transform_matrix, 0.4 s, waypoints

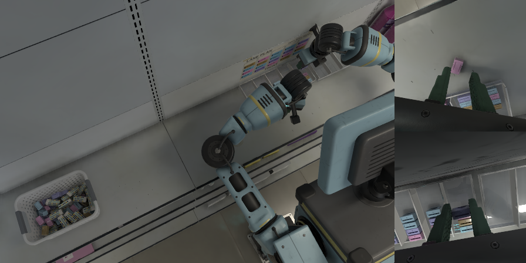R 583 -178 1058, 17 1 -99, 2 -100 0, 28. L 456 3 1054, 0 -2 -100, 53 85 -2, 31. Base. Camera 177 485 2136, 30 -16 -94, -44 -90 1
right matrix: 0.986 0.021 0.167 0.583 0.020 -1.000 0.007 -0.178 0.167 -0.004 -0.986 1.058; gripper: 0.028
left matrix: -0.851 0.526 -0.003 0.456 0.526 0.851 -0.021 0.003 -0.008 -0.019 -1.000 1.054; gripper: 0.031
base: 0.000 0.000 0.000

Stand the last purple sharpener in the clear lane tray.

right matrix: 0.986 0.022 0.166 0.582 0.021 -1.000 0.007 -0.177 0.166 -0.003 -0.986 1.057; gripper: 0.023
left matrix: -0.802 0.598 0.007 0.456 0.598 0.802 0.003 0.001 -0.004 0.007 -1.000 1.052
